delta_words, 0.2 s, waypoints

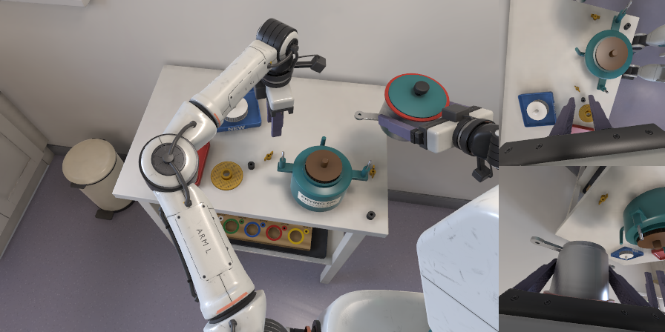R 336 657 505, -30 57 77, -93 0 -37, 114. L 29 697 508, 0 100 0, 19 0 -98, 34. Base. Camera 890, -4 87 49, 100 5 0

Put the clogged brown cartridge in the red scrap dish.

R up 1 near 1 tipaway 0 close 10 L right 84 down 7 near 50 ccw 3 B500500500
